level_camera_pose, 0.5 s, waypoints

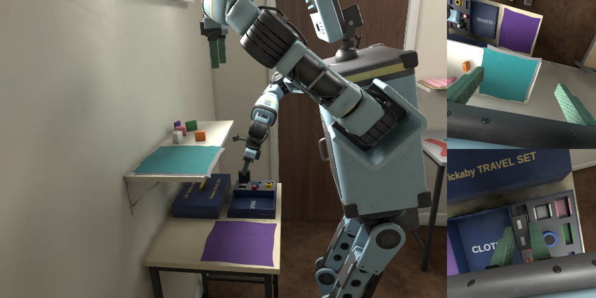R 48 622 1360, -33 94 5, 17 1 99, 24. L -20 95 993, 0 100 0, -17 0 -99, 110. Base. Camera 751, -3 35 94, 100 8 0
R512655590467594505517501599024 L495524498500600500483500401110 B500500500

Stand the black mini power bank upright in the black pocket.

R507666591467594505517501599021
